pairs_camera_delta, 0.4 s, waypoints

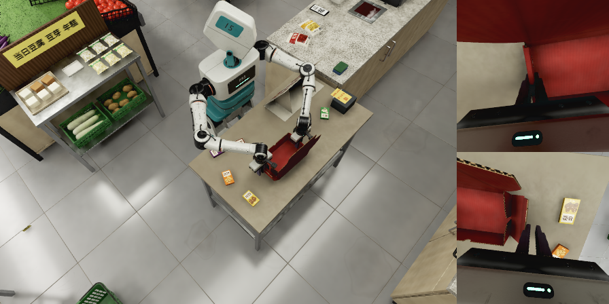R 184 115 1694, 8 47 88, -75 61 -26, 14. L 437 -42 1860, 9 47 88, -75 61 -26, 9. Base. Camera 1664, -8 -48 -88

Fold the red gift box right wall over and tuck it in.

R: position x=+37 y=-34 z=+6 rotation rx=+6.4 ry=+5.8 rz=-3.7 grip=+30 | L: position x=-1 y=+3 z=+6 rotation rx=+0.1 ry=-0.7 rz=-0.1 grip=-2 | base forward=+0 left=+0 turn_left=+0.0
